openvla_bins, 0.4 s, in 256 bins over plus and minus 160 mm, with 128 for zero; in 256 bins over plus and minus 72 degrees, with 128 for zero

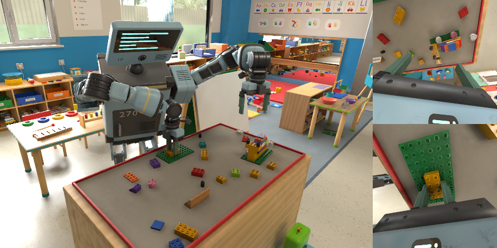R -65 125 1175, -2 92 38, 70 28 -66, 30. L 287 -62 1085, -1 93 38, 93 -13 35, 110. Base. Camera 598, 2 -92 -38

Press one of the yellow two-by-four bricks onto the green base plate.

128 123 126 128 128 128 98 128 128 128 128 128 128 255 128 128 128
